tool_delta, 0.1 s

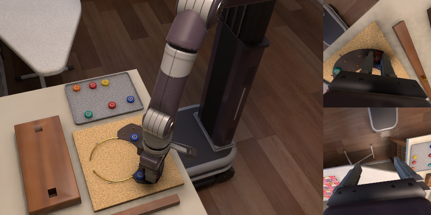R -108 690 1175, 0 100 0, 36 0 -93, 94. L 40 892 544, 0 100 -1, -41 -1 -91, 24. Base. Camera 924, 5 75 66, 100 -7 0

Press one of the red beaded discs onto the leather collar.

R500500500500500500500 L501499505500500500476 B500500500
